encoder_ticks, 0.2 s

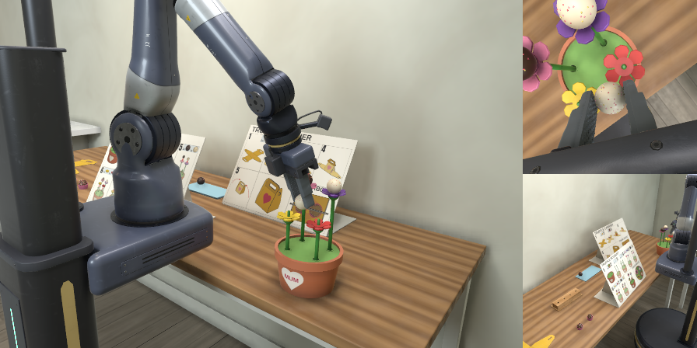R joints 72 14 123 31 33 106, 220 -285 218, 34 -14 -93, -38 -93 0, 30. Torso joints 575. Base. Camera -422 -689 475, 75 60 -27, 63 -78 2
2864,2207,3444,2405,2419,3248,30,575,0,0,2048

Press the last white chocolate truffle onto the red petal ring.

2855,2243,3411,2405,2414,3255,20,575,0,0,2048
